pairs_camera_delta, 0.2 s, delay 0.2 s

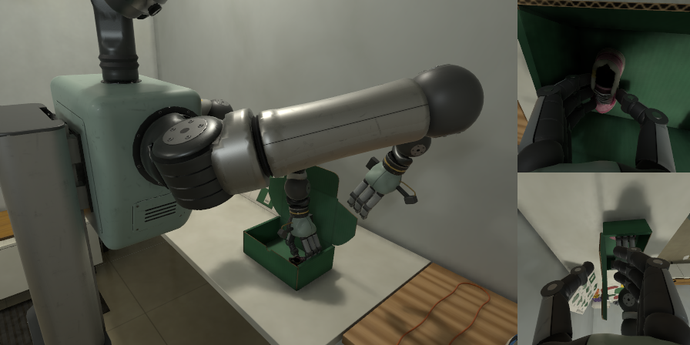R 290 91 953, -28 71 65, -76 25 -60, 29, tips 0 -24 145, 23 23 146, 0 23 146, -23 23 146. L 138 270 1093, 10 97 24, -65 -12 75, 32, tips 0 26 144, 23 -24 146, 0 -23 146, -23 -18 145. Base. Camera 702, 2 -93 -38

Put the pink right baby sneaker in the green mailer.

R: position x=+1 y=+0 z=+0 grip=+1 thumb thumb_x=+0 thumb_y=+0 thumb_z=+0 index index_x=+0 index_y=+0 index_z=+0 middle middle_x=+0 middle_y=+0 middle_z=+0 ring ring_x=+0 ring_y=+0 ring_z=+0 | L: position x=-2 y=+2 z=+2 rotation rx=+0.1 ry=-0.3 rz=+0.4 grip=-2 thumb thumb_x=+0 thumb_y=-1 thumb_z=+0 index index_x=+0 index_y=+0 index_z=+0 middle middle_x=+0 middle_y=+0 middle_z=+0 ring ring_x=+0 ring_y=-1 ring_z=+1 | base forward=+0 left=+0 turn_left=+0.0
